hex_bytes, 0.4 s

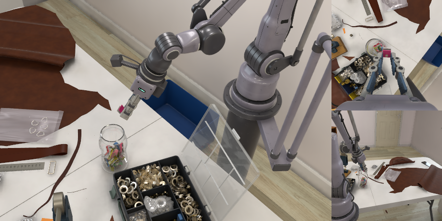R -64 720 703, -40 92 6, 26 5 96, 20. Camera 912, 3 71 70, 100 -5 0

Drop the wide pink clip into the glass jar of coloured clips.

7FE638909804AE96E5DB6
